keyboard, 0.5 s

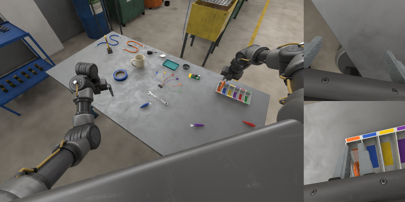R 527 642 606, 19 93 32, 86 0 -51, 15. L -303 607 431, 0 100 0, 97 0 26, 110. Base. Camera 724, 0 84 55, 100 0 0

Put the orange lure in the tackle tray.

R> f27 w3 x8
